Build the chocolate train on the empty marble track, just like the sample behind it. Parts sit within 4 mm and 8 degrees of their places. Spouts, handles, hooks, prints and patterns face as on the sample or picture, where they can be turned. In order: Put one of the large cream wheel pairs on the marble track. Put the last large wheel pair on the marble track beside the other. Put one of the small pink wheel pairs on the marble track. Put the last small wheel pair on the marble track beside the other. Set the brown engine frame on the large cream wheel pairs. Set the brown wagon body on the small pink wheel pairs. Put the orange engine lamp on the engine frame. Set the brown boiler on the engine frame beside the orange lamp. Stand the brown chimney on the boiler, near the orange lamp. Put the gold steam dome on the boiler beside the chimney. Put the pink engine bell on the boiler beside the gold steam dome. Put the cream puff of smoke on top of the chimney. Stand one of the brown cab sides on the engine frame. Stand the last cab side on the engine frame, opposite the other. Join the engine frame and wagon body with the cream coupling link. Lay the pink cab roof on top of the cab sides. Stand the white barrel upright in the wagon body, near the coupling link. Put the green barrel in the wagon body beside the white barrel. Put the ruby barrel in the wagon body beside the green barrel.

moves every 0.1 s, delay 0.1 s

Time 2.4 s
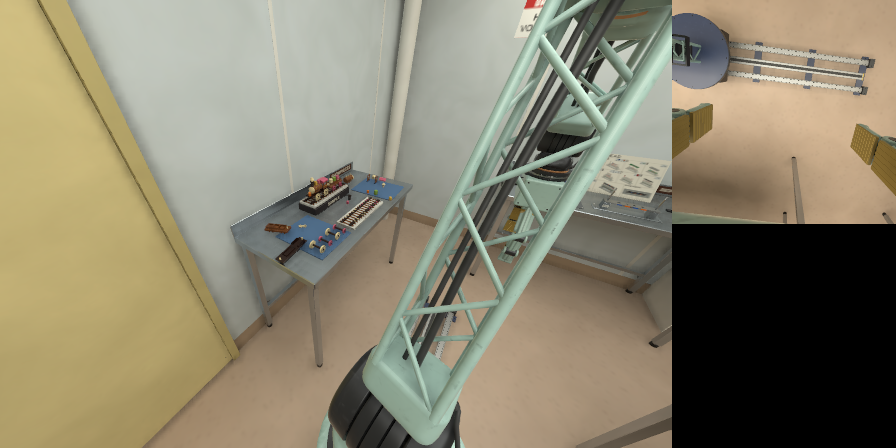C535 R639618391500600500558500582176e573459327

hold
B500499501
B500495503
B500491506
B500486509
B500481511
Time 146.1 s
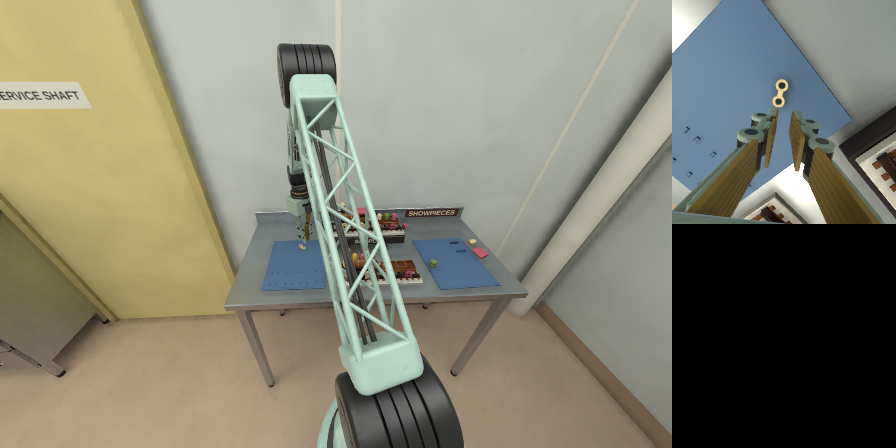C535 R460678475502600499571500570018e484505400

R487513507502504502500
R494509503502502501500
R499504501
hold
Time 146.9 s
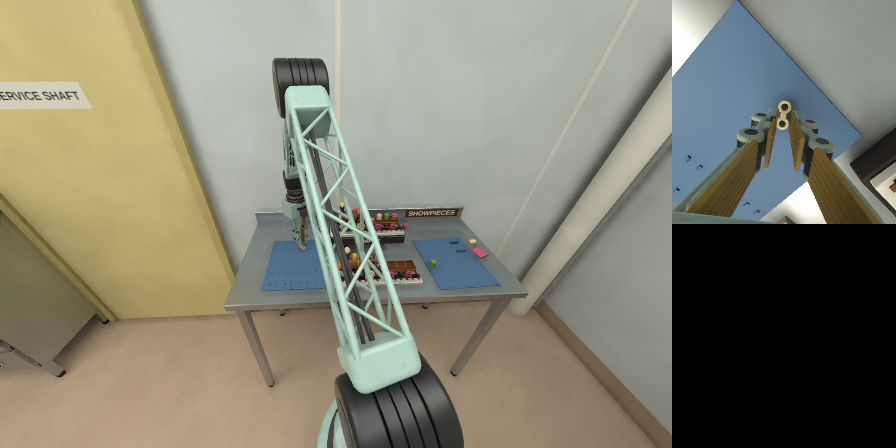C535 R455683478500600500575500566018e480510403

hold
hold
hold
hold
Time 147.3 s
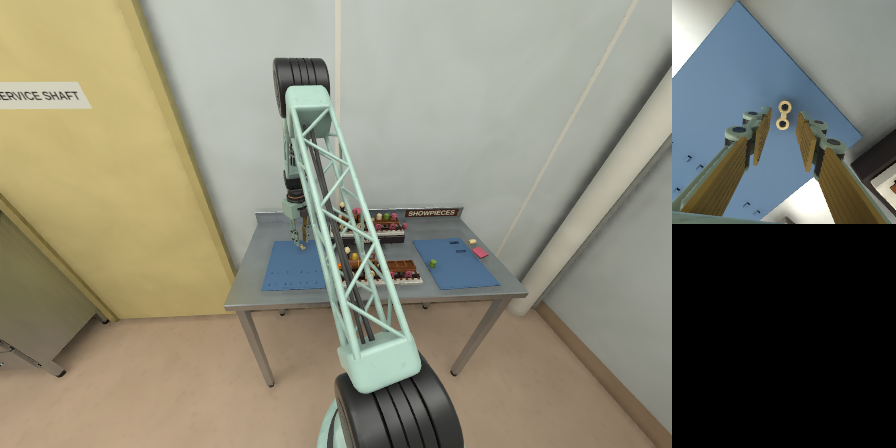C535 R455683478500600500575500566037e480510403

R500501500
R500505500
R500510500
R500514500
R500515499
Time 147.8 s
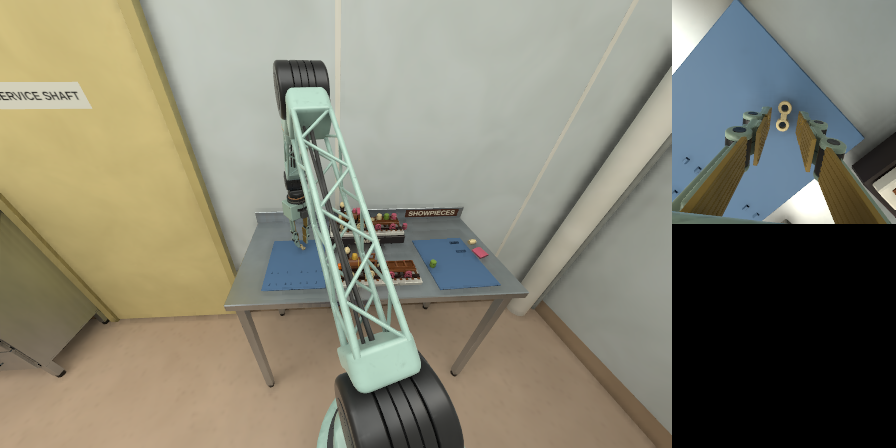C535 R455685478500600500575500566037e480512404

R500512500
R500507500
R500502500
hold
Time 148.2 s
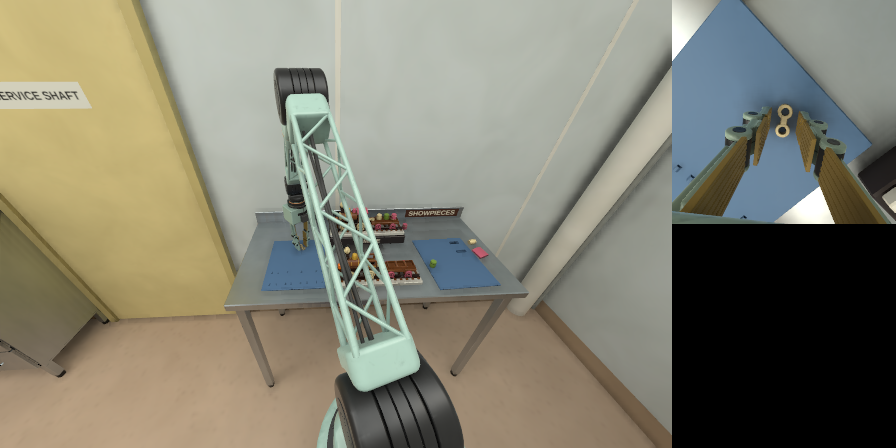C535 R455690478500600500575500566037e479515406

hold
R500500500500500500479
hold
hold
hold
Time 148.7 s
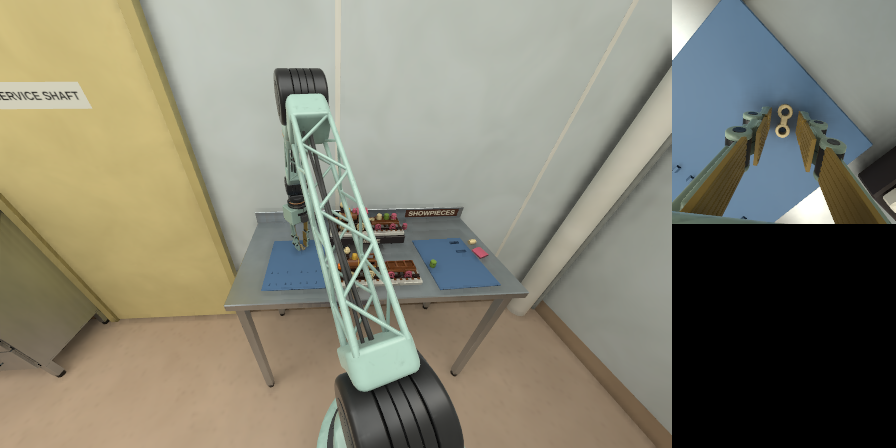C535 R455690478500600500575500566034e479515406

hold
hold
hold
R500500500500500500494
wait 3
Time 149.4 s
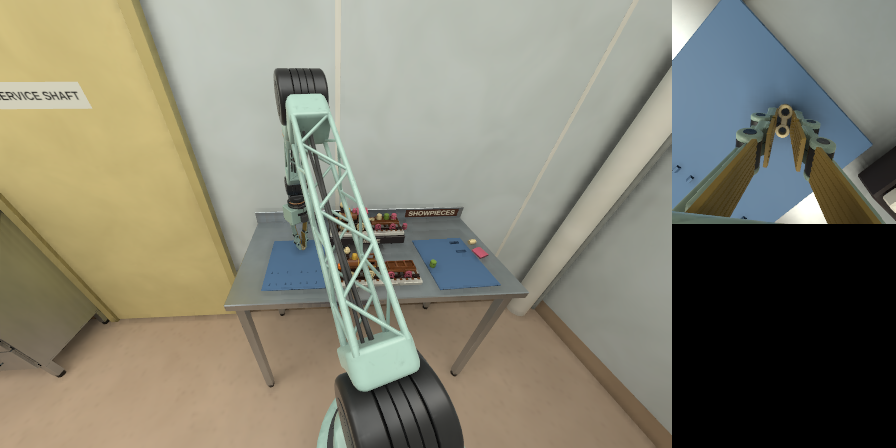C535 R455690478500600500575500566020e479515406

hold
hold
R500493500
R502484499500499500500
R511474495500497500500
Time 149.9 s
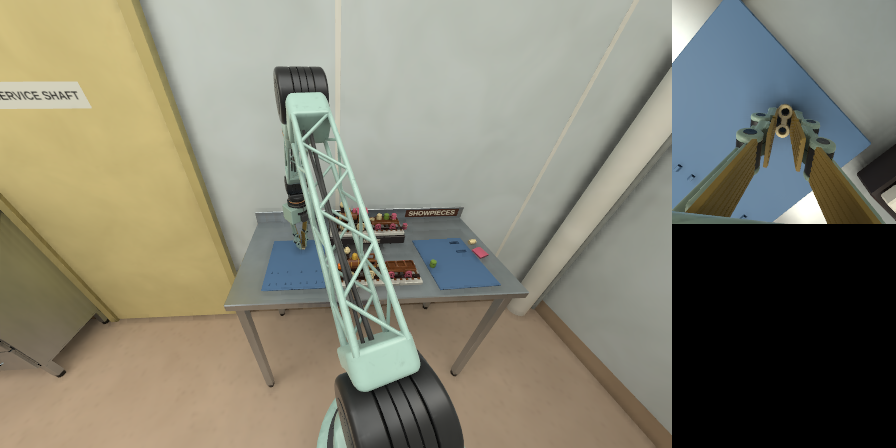C535 R455688478500600500575500566019e479514405

R521470490500495500500
R532470484499492500500
R540473480499489499500
R545478478498488499500
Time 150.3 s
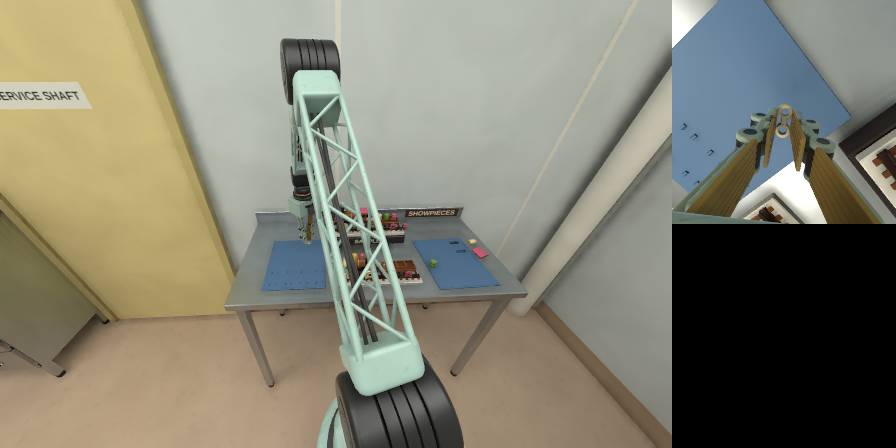C535 R466675472499600501568500573019e486503399

R547481477498488499500
R548484477498488499500
R548485477498487498500
R548486477498487498500
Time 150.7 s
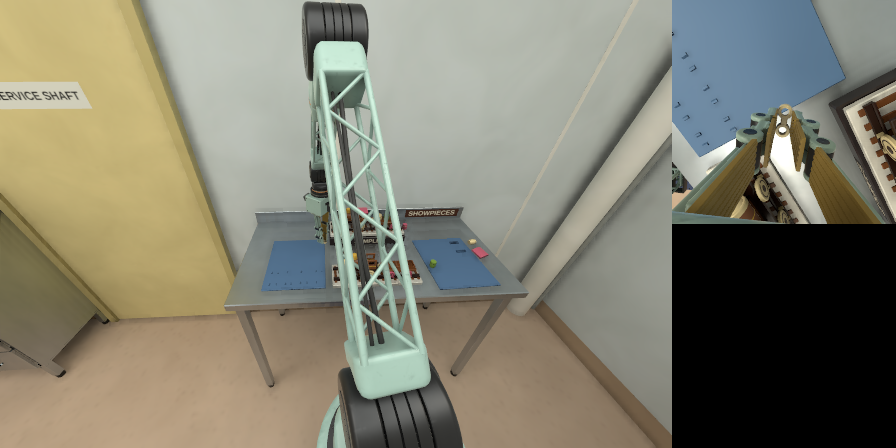C535 R486667462499600501553500585019e499491391

R548486477498488498500
R548485477498488499500
R548485476498487499500
R548486476498487498500
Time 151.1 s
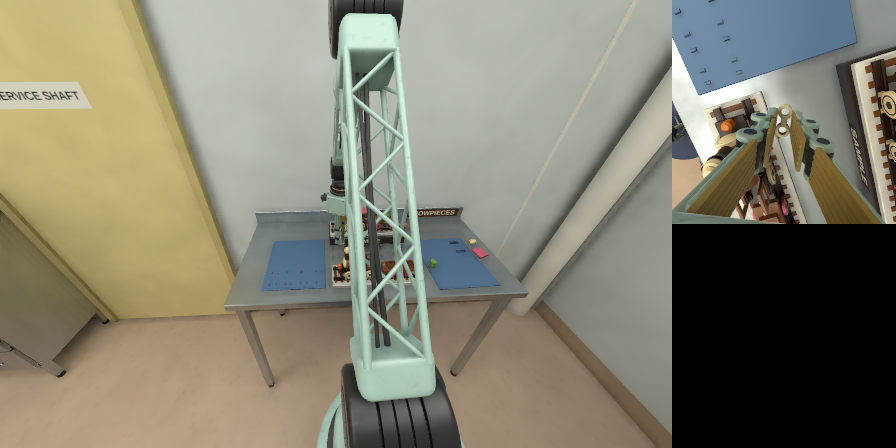C535 R507660452498600501535500593019e512482383

R548486477499487498500
R548487477499487498500
R548490477498487498500
R549498477498488498500
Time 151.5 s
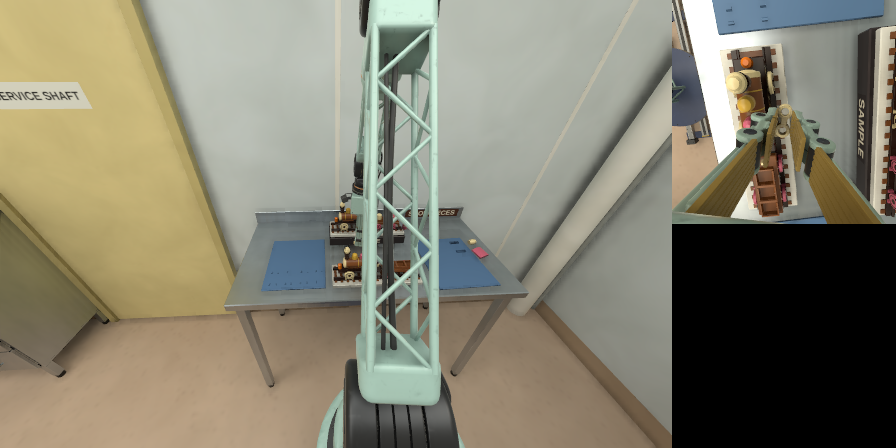C535 R528654442499600501516499599019e524474374

R548507477498488498500
R540520480499489499500
R531530485499492498500
R519534492499495498500
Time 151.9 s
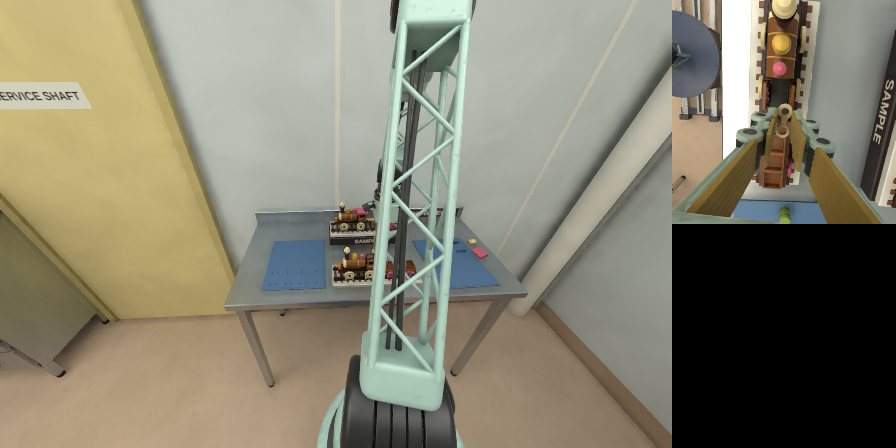C535 R547659433498600500499500600019e537473371

R509530497
R503521498
R501512499
hold
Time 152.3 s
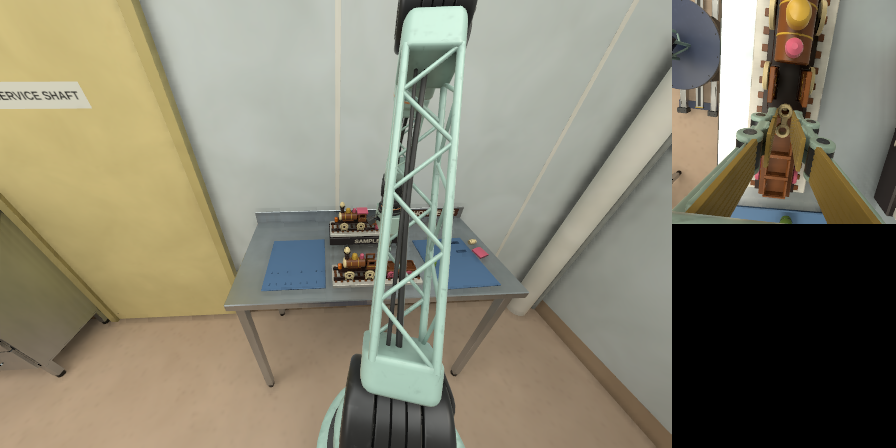C535 R551670431500600499496501600019e541480379

R500501500
hold
hold
R500505501
R500509500
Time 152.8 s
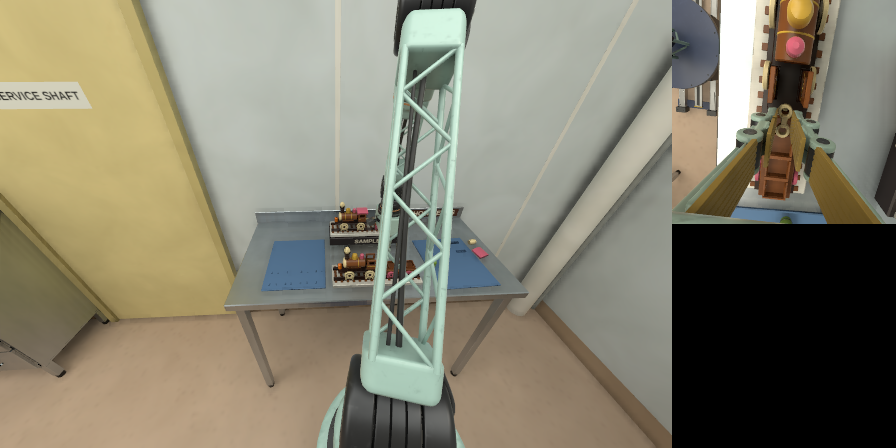C535 R551671431500600499496501600019e541481380

R500511500
R500510500
R500508500
R500506500
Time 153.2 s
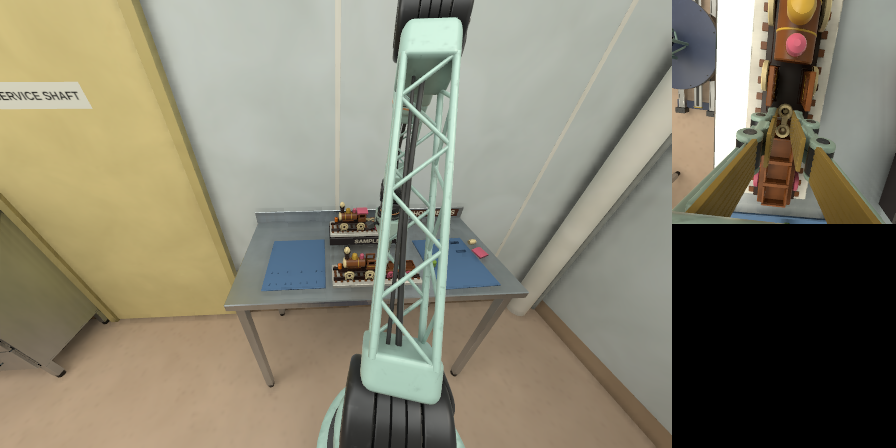C535 R551675431500600499496501600019e542484383

hold
hold
hold
R500500500500499500540
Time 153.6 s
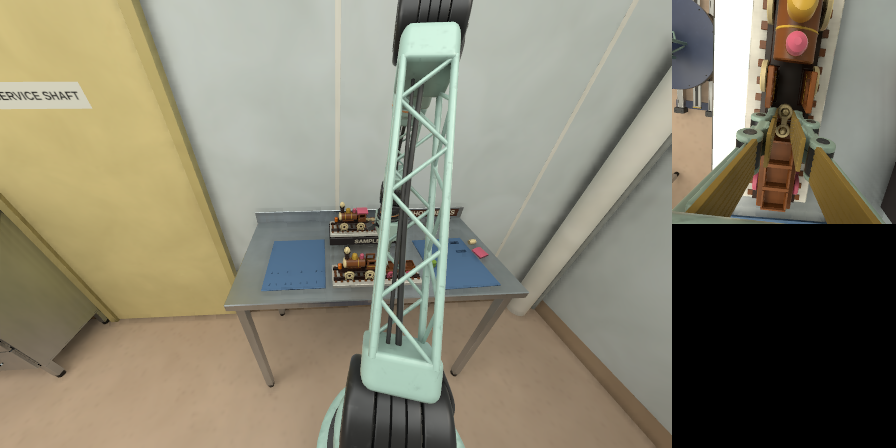C535 R551677431500600499496501600019e542484384

R500500500500499500540
R500500500500500500540
R500500500500500500540
R500500500500500500527
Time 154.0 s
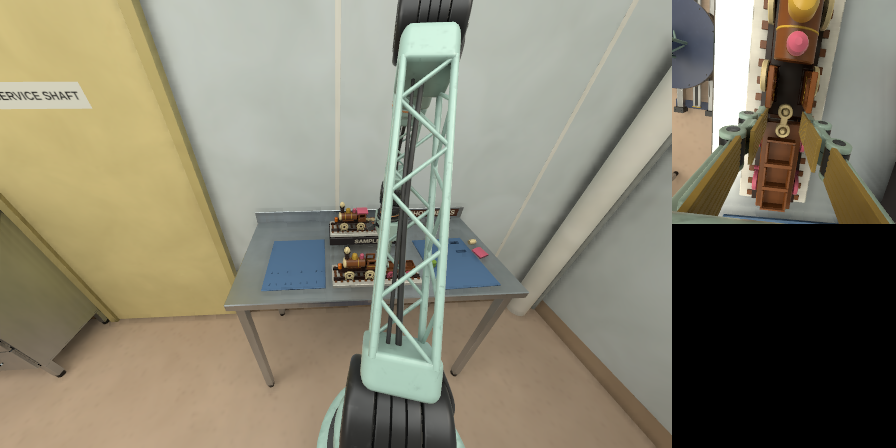C535 R551677431500600499495501600054e542484384

hold
hold
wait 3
R503494501500501500500
R508487503500502500500
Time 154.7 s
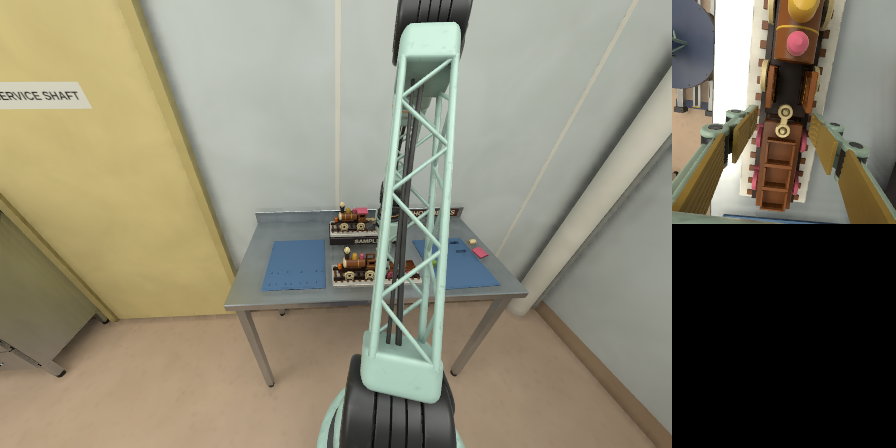C535 R551677431500600499495501600074e542484384

R522484505500506501500
R536486509500509501500
R547492512500512502500
R551496513500513502500
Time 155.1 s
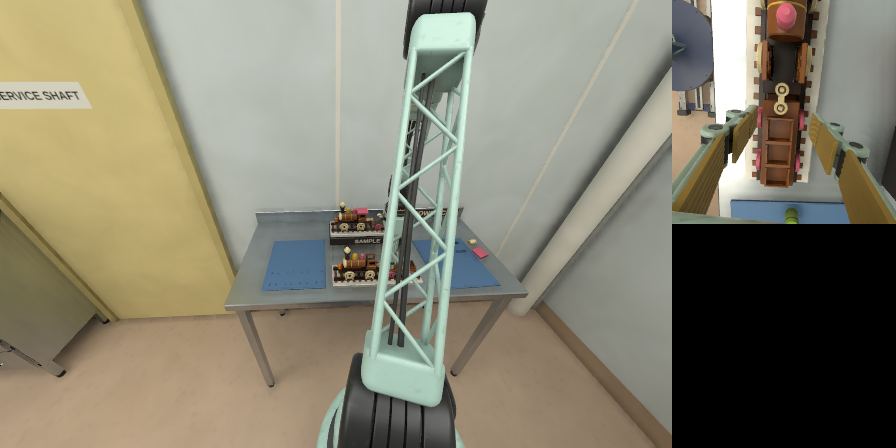C535 R560671433499600500504500600074e547482380

R554499514500514501500
R554501514501514500500
R554502514501514500500
R554502513501514500500
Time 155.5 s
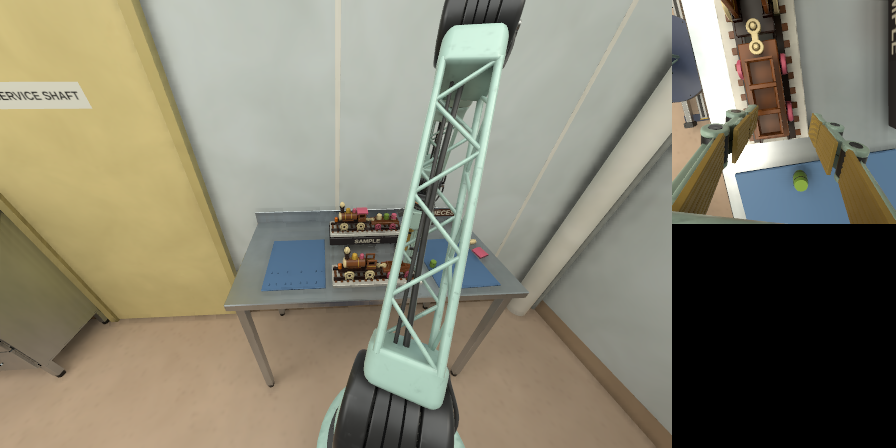C535 R584670440495600500524501597074e563486380

R554502514502514500500
R554502513502514500500
R554502514502514500500
R554502514502513499500
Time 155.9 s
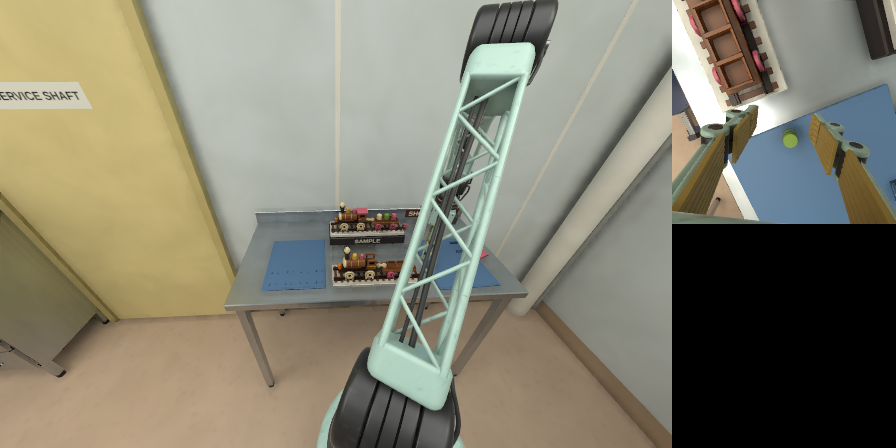C535 R608670446492600502545502589074e578493380

R554501514502513499500
R553502514502514499500
R554502514502514499500
R554502514502514499500
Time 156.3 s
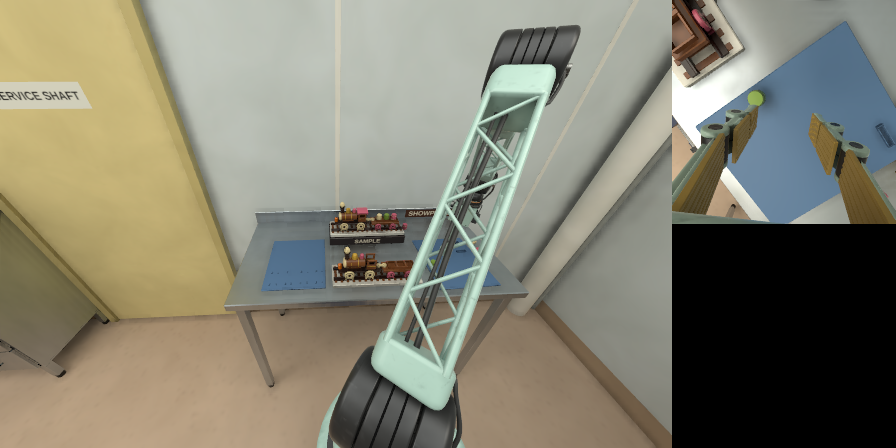C535 R631671452491600505562502578074e592501380

R554502515503514499500
R553503514503514499500
R553503514503514499500
R554505515503514499500
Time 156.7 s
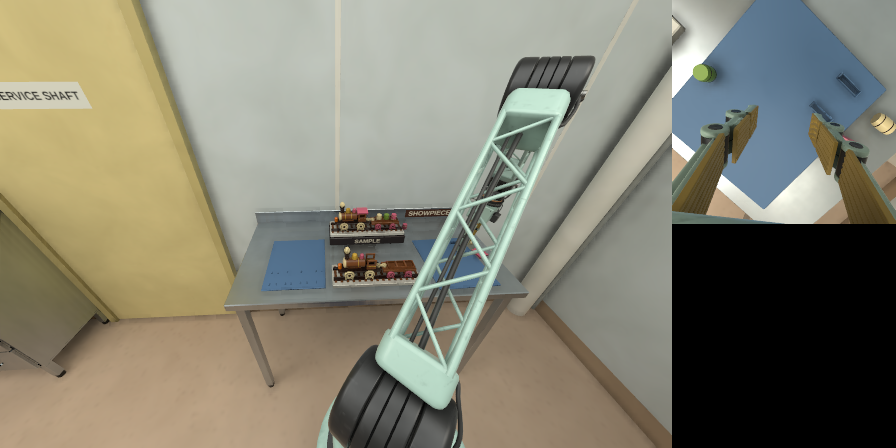C535 R655671458491599508578502563074e605512381

R552507514503514499500
R548509513503513499500
R539512511503510498500
R528514509503507498500
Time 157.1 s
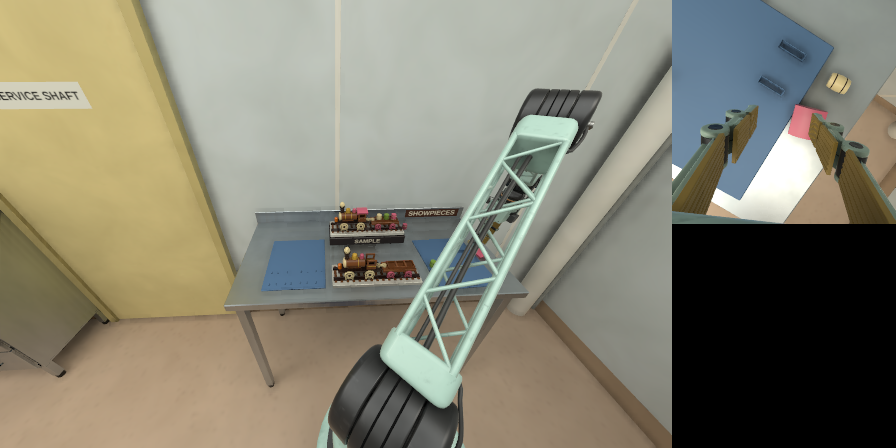C535 R678674464492599512589502546074e618526381

R515513505502504498500
R506510502
R501504502501501498500
R499501501
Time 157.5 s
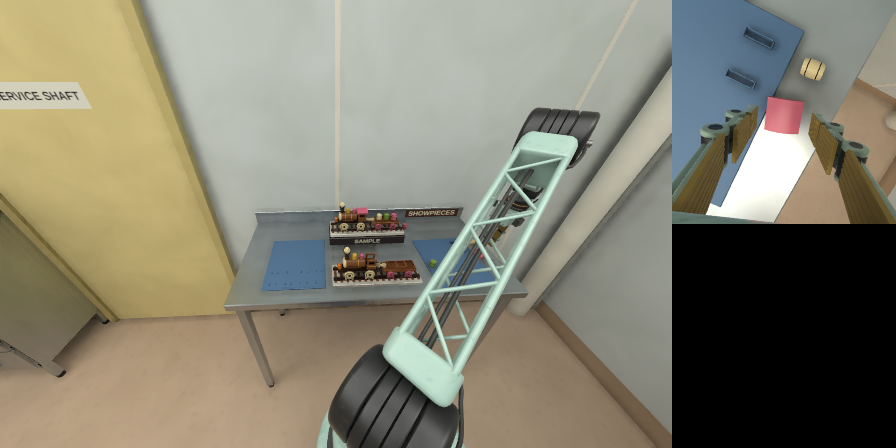C535 R687679466493599514592501540074e623533382

hold
hold
R500506500
R500513500500500501500
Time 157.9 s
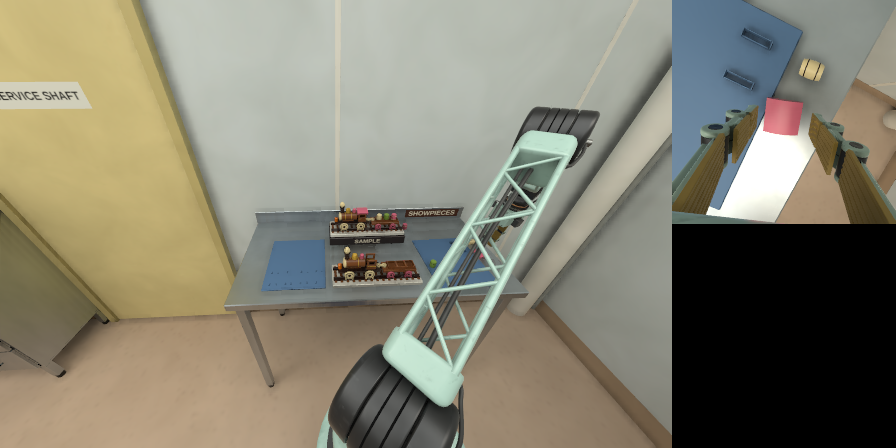C535 R686680466494599514592500539074e622533382

R500519500
R500520499500499501500
R499516499
R500509500500500500500
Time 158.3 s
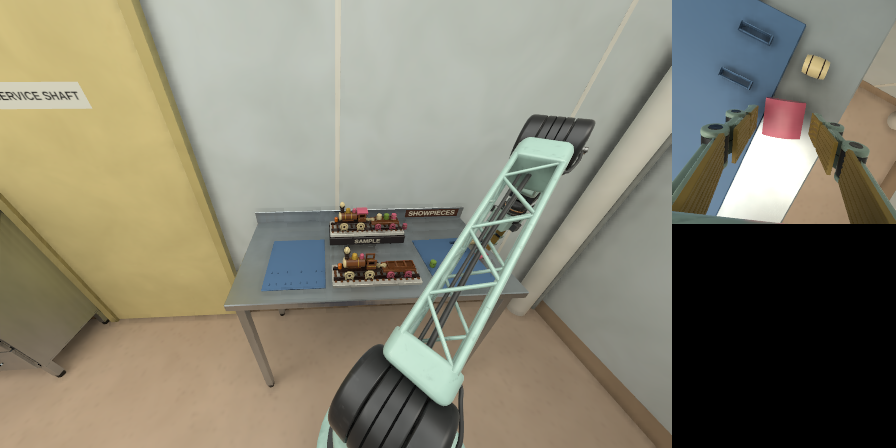C535 R686687466493599514592501539074e624538384

R500503500
hold
hold
hold
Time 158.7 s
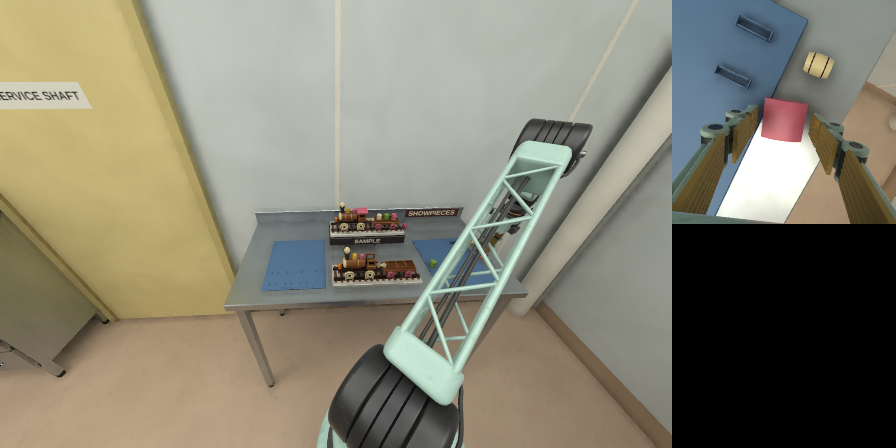C535 R686689466493599514592501539074e625539384

R500500500500500500479
hold
hold
hold
hold
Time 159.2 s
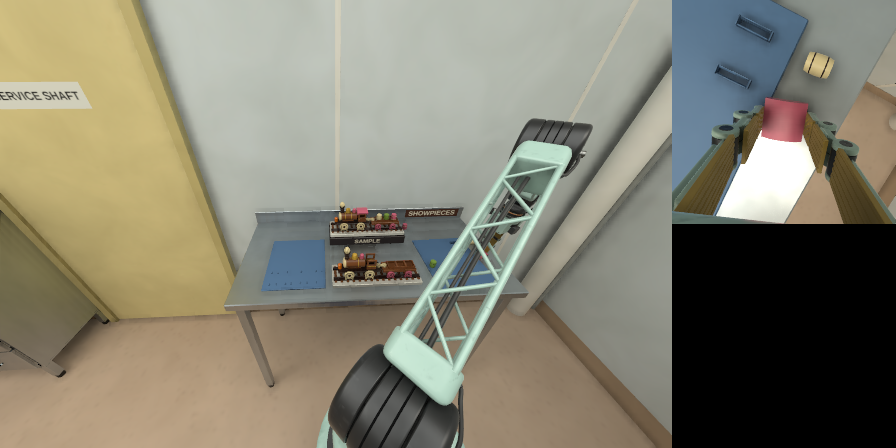C535 R686689466493599514592501539057e625539384

hold
R500500500500500500494
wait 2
R499494500
R497487499
R486481496499497500500
R473479494499493500500
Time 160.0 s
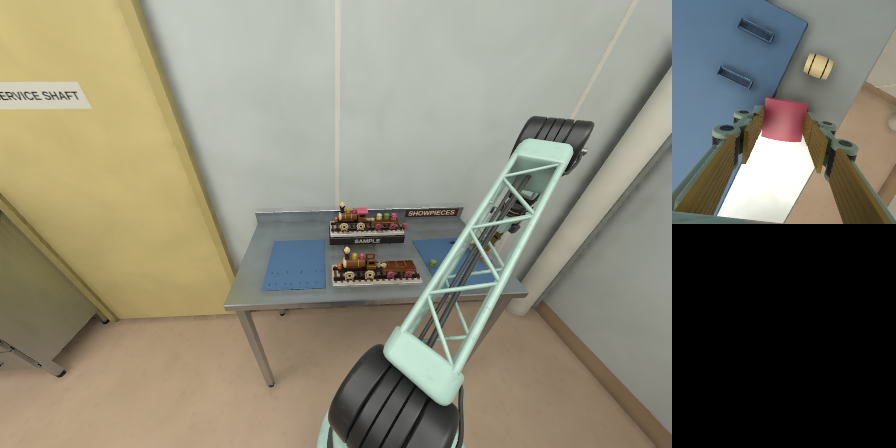C535 R686687466493599514592501539056e624537384

R460480491498490499500
R453483489497489499500
R450486489497488500500
R450488488497488501500
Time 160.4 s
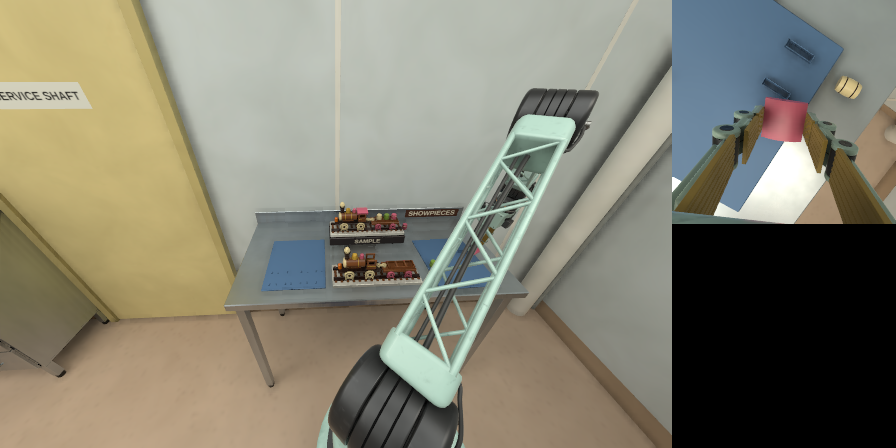C535 R670678462494599513586499551056e614522382

R449488488497488501500
R449489488497487501500
R449489488497487501500
R449490488497488501500
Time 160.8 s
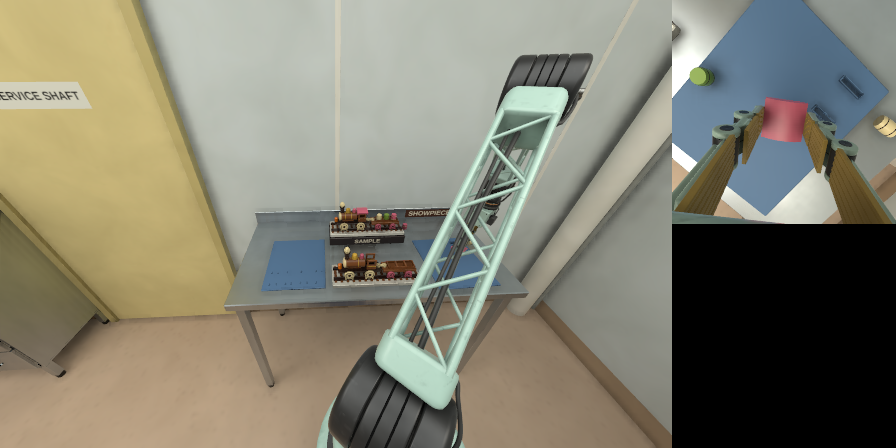C535 R648673456494599509575499566056e601508381

R449489488497488500500
R449489488497487500500
R449489488497487500500
R449490489498488501500
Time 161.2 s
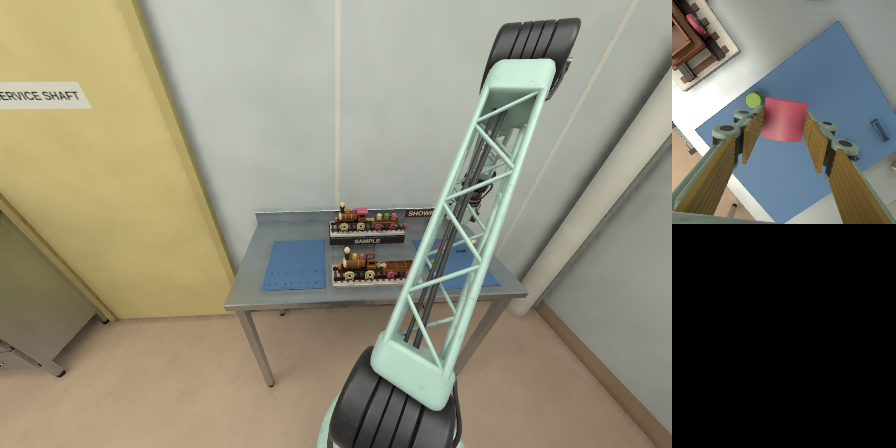C535 R625669451494600506561499579056e587497379

R449489489498488501500
R449489488498488500500
R449489488497488500500
R449490489498488500500
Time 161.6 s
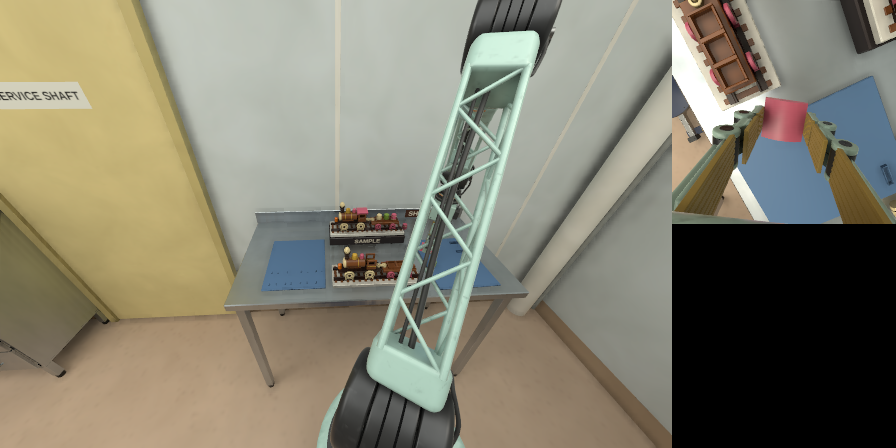C535 R603664446496600503545499589056e572487377

R450490489498488500500
R449489488498488500500
R449489488498488500500
R449489488498487500500
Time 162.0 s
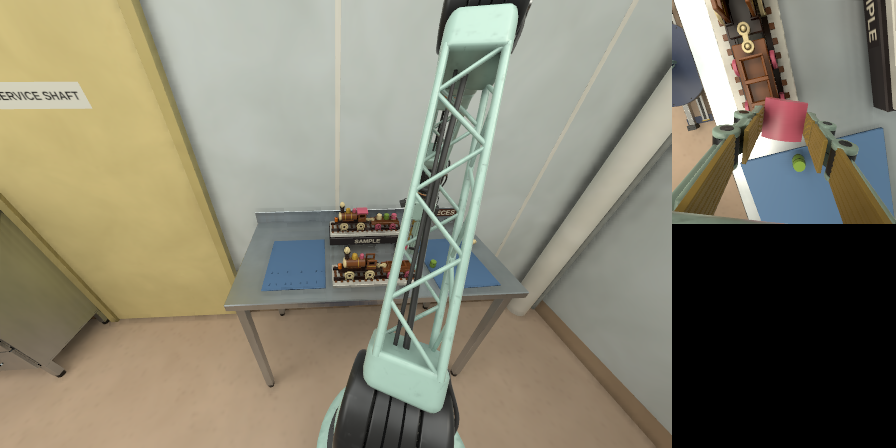C535 R581659440498600501528499596056e557479374

R449490488499488500500
R450491489499488500500
R451492490499488500500
R454495490499489501500
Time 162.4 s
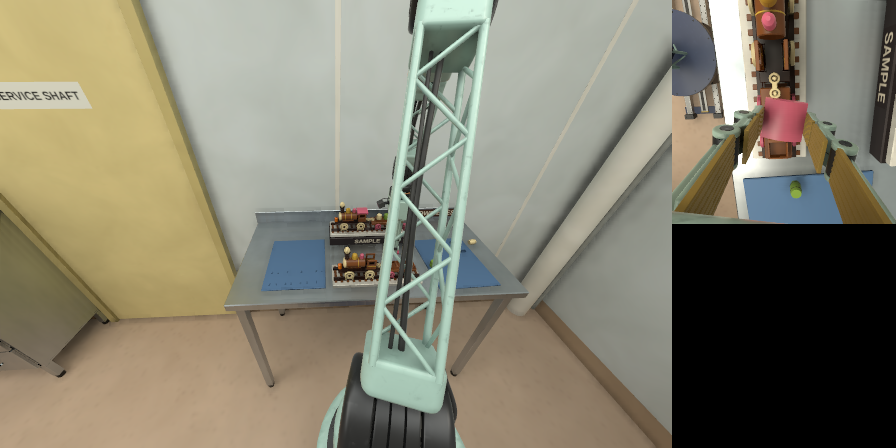C535 R558655435501600501509499600056e542473369

R462498491499491501500
R472501494499493501500
R483504497499496501500
R492506499
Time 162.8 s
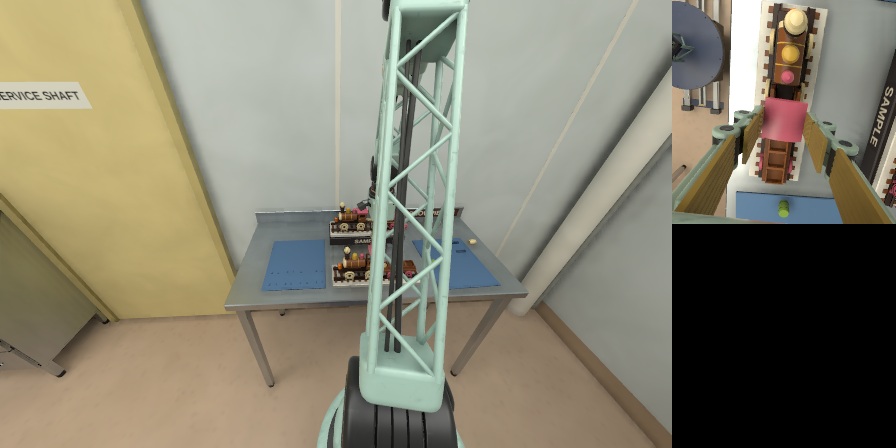C535 R542653431503600500495500600056e532470367

hold
R500501500
hold
hold
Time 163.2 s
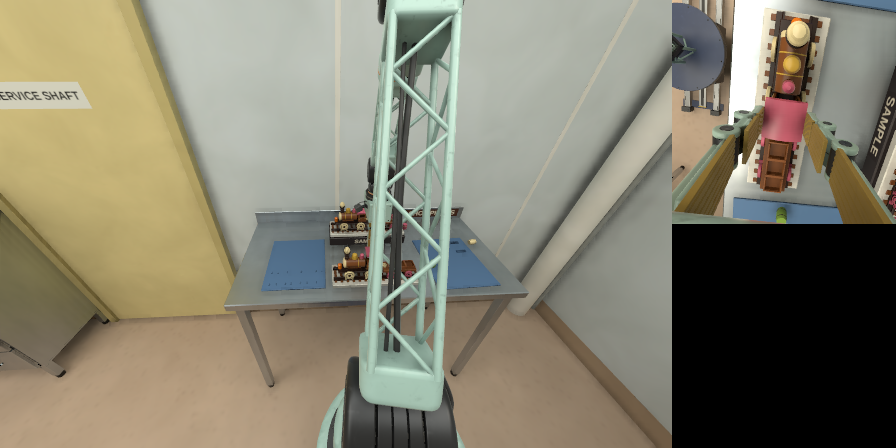C535 R539655430502600499494501600056e531471368

R500505500500500501500
R500511500500500502500
R500513500
R500511500
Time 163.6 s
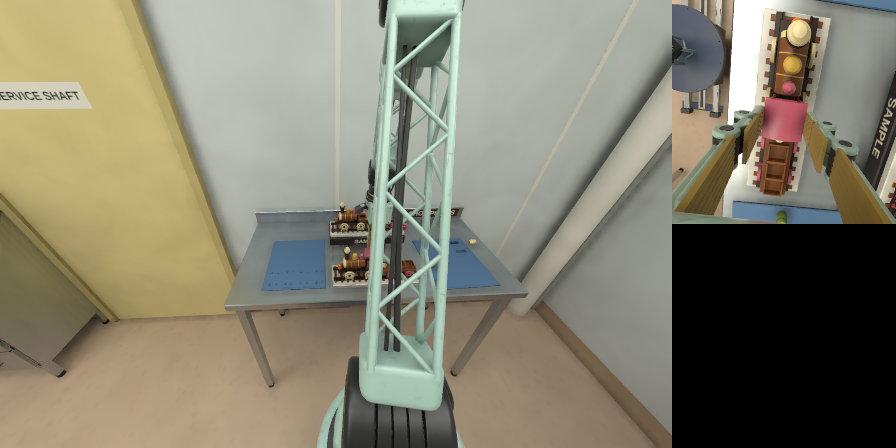C535 R539658430500600499494501600056e532472370

R500509500
R500507501
R500503500
hold
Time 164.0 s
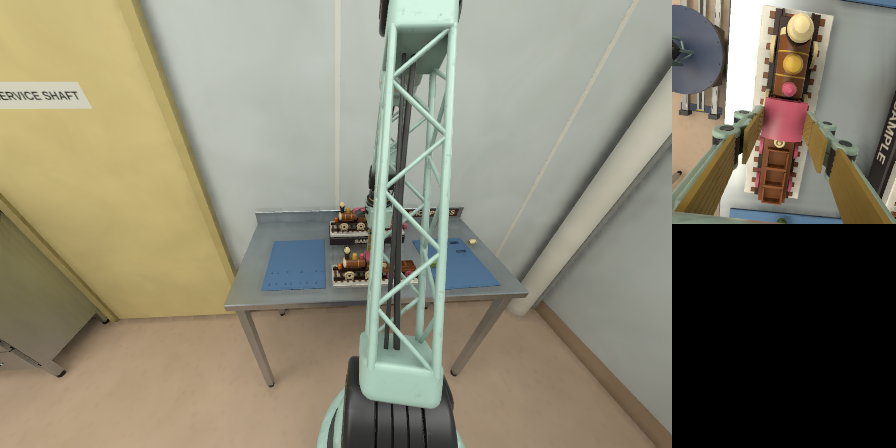C535 R539662430500600499494501600056e533474373

hold
hold
R500500500500500500514
hold
hold
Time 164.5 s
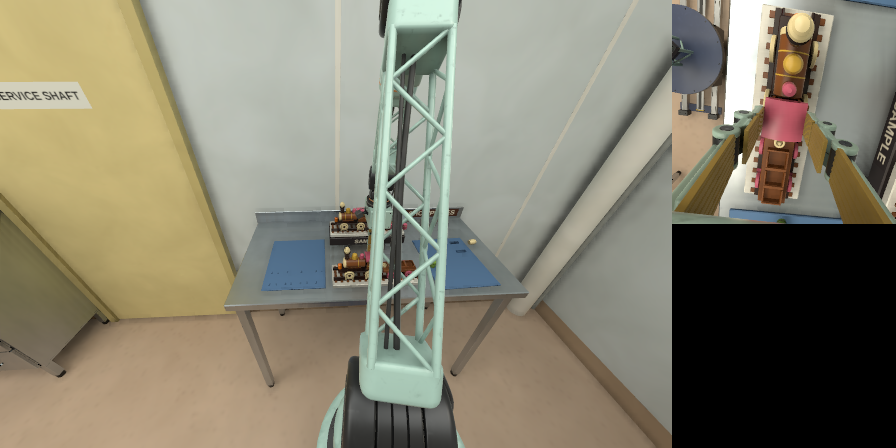C535 R539662430500600500494500600056e533474373

hold
hold
hold
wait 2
R501493501
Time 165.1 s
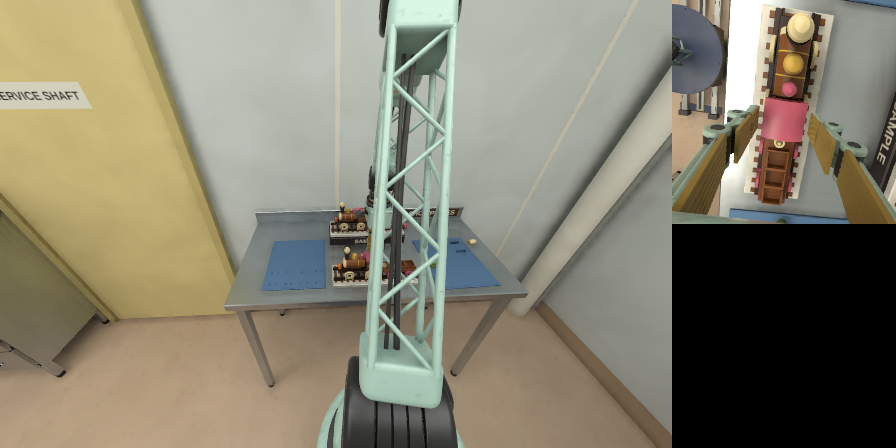C535 R539662430500600500494500600071e533474373

R505486502
R518481507500499500500
R532483513500499501500
R544491517499499502500
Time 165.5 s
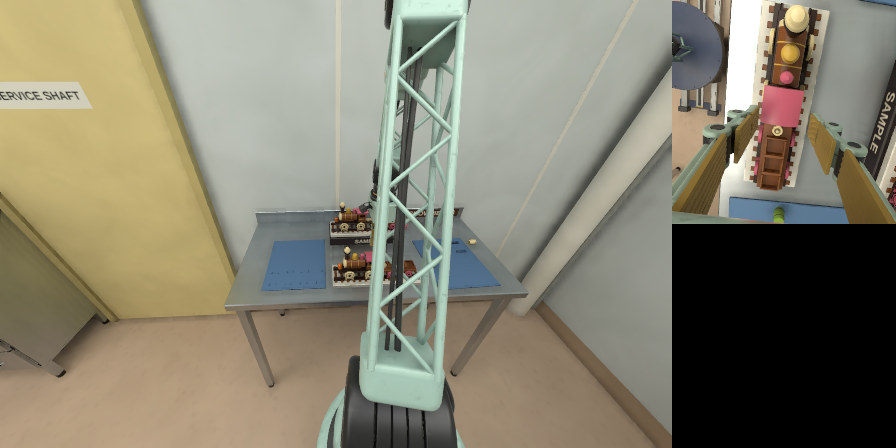C535 R545656433500600500493500600071e534472370

R550498519
R552505520500499501500
R552508520
R553510520501499500500
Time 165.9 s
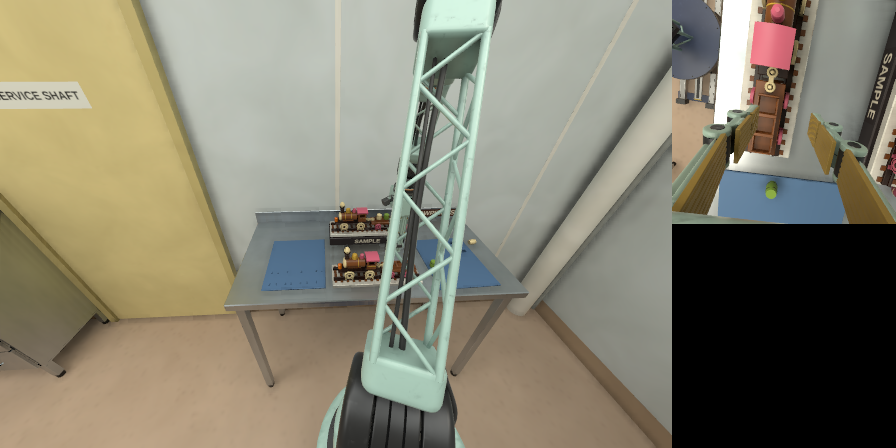C535 R566655441496600499491501600071e547476372

R552511520
R552510519501499499500
R552510520501499499500
R552510520501499499500
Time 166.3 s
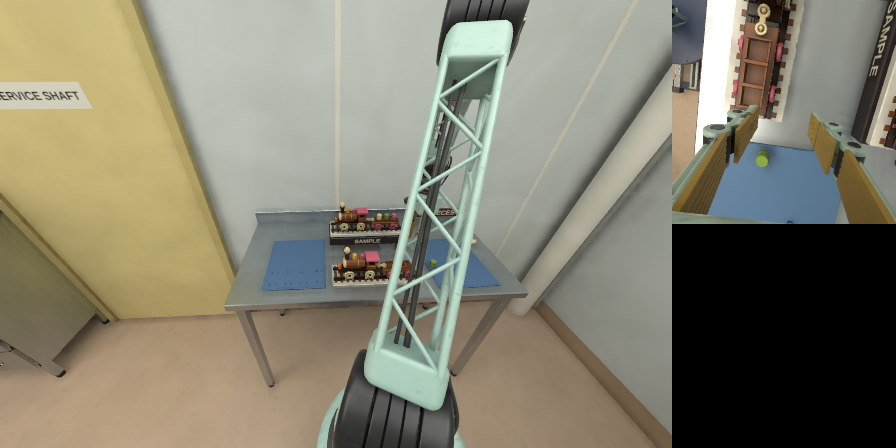C535 R589659450494600498490501599071e562485379

R552510520501499500500
R552510520
R552511520501500499500
R551511520501499499500
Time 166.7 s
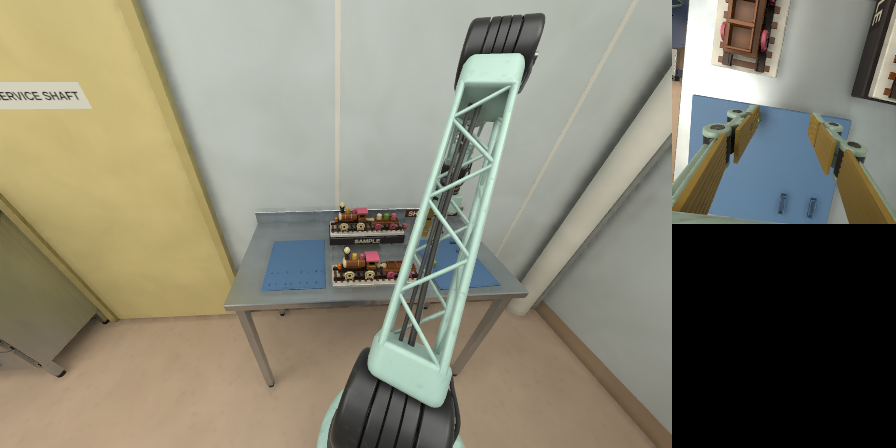C535 R612663459492600498488501599071e576496384

R552510520
R552511520502499500500
R551511520
R552511521501499499500
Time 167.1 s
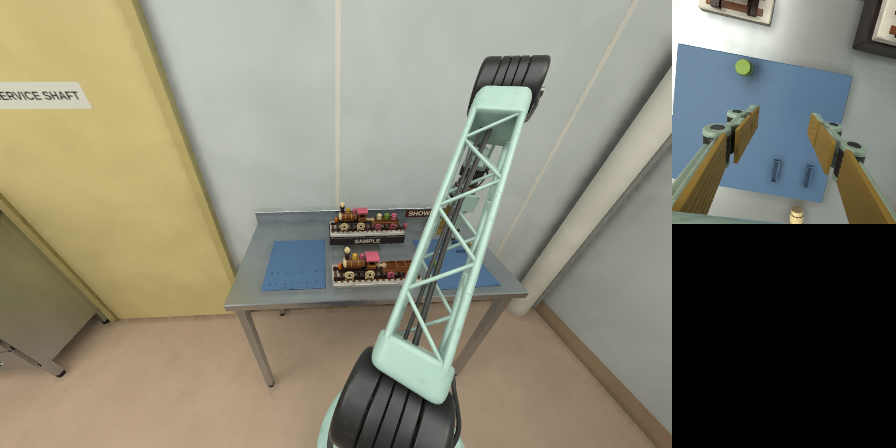C535 R635667467490599498487501599071e591510389

R551510521501499499500
R552511521502499500500
R552511520
R552512520502499499500
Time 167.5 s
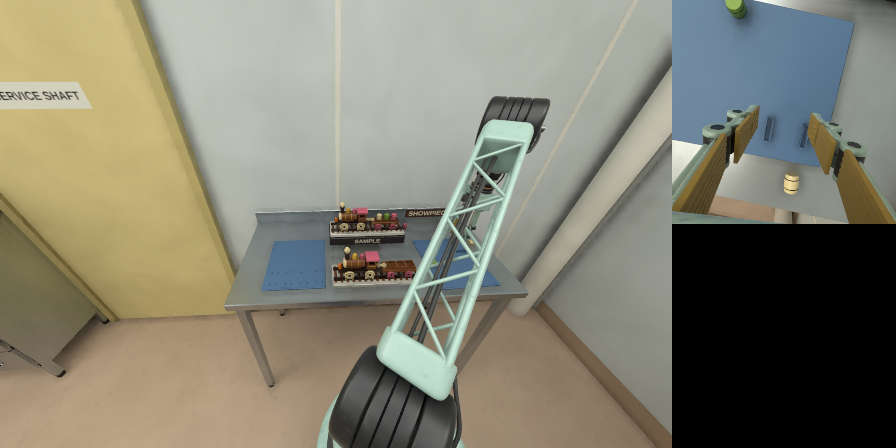C535 R657671476488599497485501599071e604528394

R550512520501499499500
R544513518
R537513516502500500500
R532511514
